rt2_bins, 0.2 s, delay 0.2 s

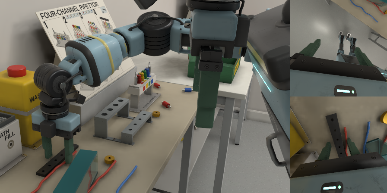R 614 -82 14, 0 -1 -100, -97 25 0, 50. L 291 222 325, 0 0 -100, 0 -100 0, 110. Base. Camera 330 660 502, 8 -92 -38, -99 -10 4

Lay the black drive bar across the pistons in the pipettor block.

0 128 128 127 128 128 130 231 128 128 128 128 128 128 0 128 128 128
